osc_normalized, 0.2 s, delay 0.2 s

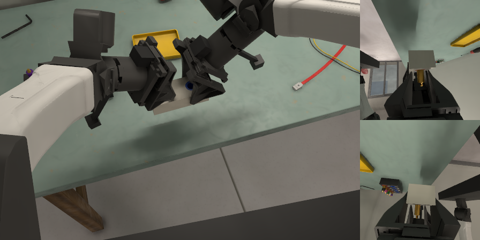R 417 40 107, -11 70 -70, -99 -13 2, 50. L 410 95 137, 27 -80 -54, 94 33 -2, 38. Camera 62 143 668, 46 -11 -88, -19 -98 2

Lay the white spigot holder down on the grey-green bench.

[0.021, 0.014, -0.204, -0.001, 0.013, 0.012, -0.06, -0.055, 0.113, 0.111, -0.001, -0.007, -0.005, 0.00]
